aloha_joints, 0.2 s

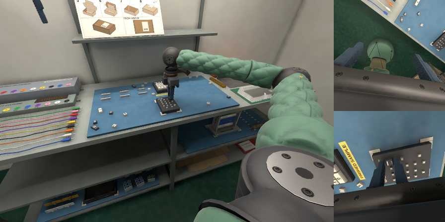R joints 79 79 -73 116 90 -96 147, 637 -508 59, 0 0 -100, -93 36 0, 21. L joints 125 25 -88 97 -56 102 -104, 641 -27 436, 0 0 -100, 0 -100 0, 110. Torso joints 486. Base. Camera 128 -60 460, 62 -51 -60, -64 -77 0
[2.180, 0.443, -1.533, 1.698, -0.986, 1.773, -1.813, 1.00, 1.376, 1.383, -1.276, 2.020, 1.573, -1.673, 2.565, 0.19, 0.486, 0.000, 0.000, 0.000]

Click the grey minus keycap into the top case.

[2.180, 0.443, -1.533, 1.698, -0.986, 1.773, -1.813, 1.00, 1.381, 1.381, -1.270, 2.019, 1.580, -1.684, 2.568, 0.04, 0.486, 0.000, 0.000, 0.000]
